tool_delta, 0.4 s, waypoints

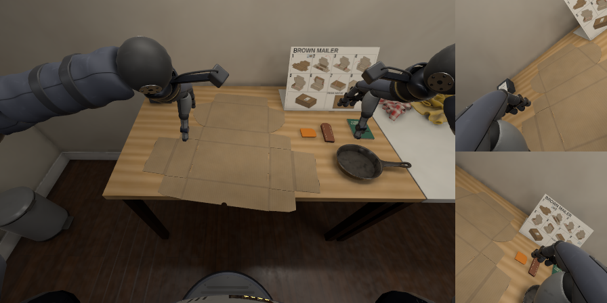R 317 340 380, -5 100 2, 4 -2 100, 96, tips 15 -12 123, 21 106 124, 4 106 125, -13 107 122, -28 104 102. L -100 336 368, 0 100 0, 0 0 -100, 96, tips 15 12 123, 21 -106 124, 4 -106 125, -13 -107 122, -28 -104 102. Base. Head 0 52. Camera 1464, 0 79 62, 100 0 0

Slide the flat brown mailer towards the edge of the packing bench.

R489597604509501511500t500500500 L500500500 B500500500 E499500
